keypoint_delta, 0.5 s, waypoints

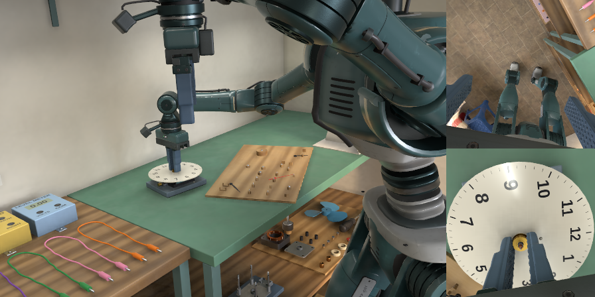R -181 508 1347, 0 100 0, -69 0 73, 17. L -63 161 695, 0 100 0, -3 0 100, 110. Base. Camera 571, -2 32 95, 100 5 0

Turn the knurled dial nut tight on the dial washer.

R500501500462500497537500503 L500500500 B500500500
